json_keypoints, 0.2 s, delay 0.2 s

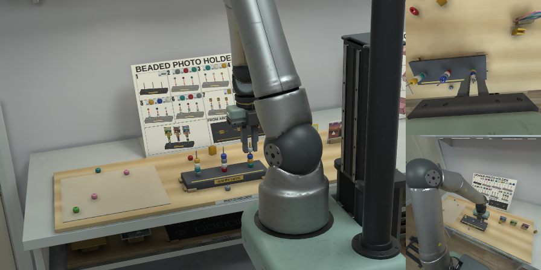R 19 -382 94, 0 0 -100, -100 -3 0, 15. Base. Camera 416 990 682, -18 -92 -36, -97 22 -6
{"arm": {"points": [19.0, -382.2, 214.0, 36.4, -381.5, 93.9, 1.0, -382.6, 94.0]}, "base": [0.0, 0.0, 0.000]}

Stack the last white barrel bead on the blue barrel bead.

{"arm": {"points": [18.9, -381.7, 206.4, 33.9, -381.4, 86.4, 3.6, -382.4, 86.4]}}
